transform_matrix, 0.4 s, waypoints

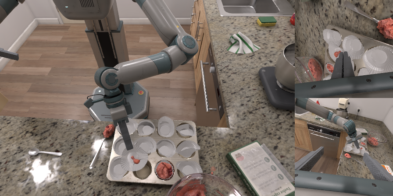R 616 -71 319, -11 89 -44, 99 14 4, 128. L 730 303 62, 51 23 -83, -75 -34 -56, 1. Camera 984 425 693, -60 -9 -80, -9 99 -5
right matrix: -0.103 0.989 -0.110 0.616 0.430 0.144 0.891 -0.071 0.897 0.045 -0.440 0.319; gripper: 0.128
left matrix: 0.410 -0.755 0.512 0.730 -0.912 -0.338 0.233 0.303 -0.003 -0.563 -0.827 0.062; gripper: 0.001

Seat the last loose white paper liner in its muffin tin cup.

right matrix: -0.104 0.988 -0.110 0.616 0.430 0.144 0.891 -0.071 0.897 0.046 -0.440 0.319
left matrix: 0.410 -0.704 0.580 0.730 -0.912 -0.317 0.260 0.302 0.001 -0.636 -0.772 0.094; gripper: 0.000
